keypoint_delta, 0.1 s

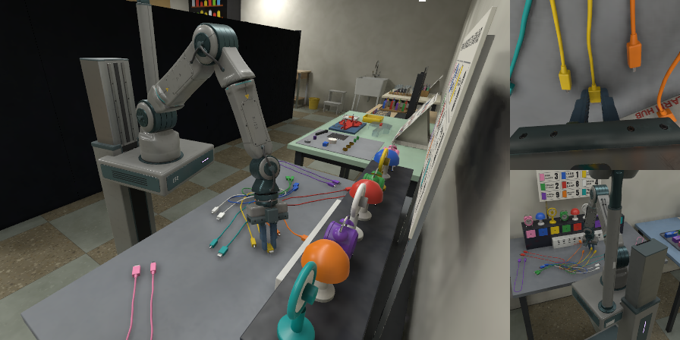R 63 511 597, 10 94 -33, 94 1 33, 17. Camera 526, 2 42 91, 100 -4 0

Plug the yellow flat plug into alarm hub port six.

R499494500518500505486500495
